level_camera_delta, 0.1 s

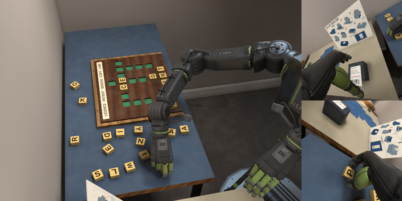R 59 993 638, 0 100 0, 11 0 -99, 32, tips 15 23 124, 24 70 125, 6 70 125, -10 40 66, -21 39 59. L 330 794 476, -1 100 0, 85 1 53, 96, tips 15 12 123, 21 -106 124, 4 -106 125, -13 -107 122, -28 -104 102. Base. Camera 1016, 0 71 70, 100 0 0

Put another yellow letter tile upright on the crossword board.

R500501500500500500497t500506499i500500499m500499499r500500499l500500499 L500500500
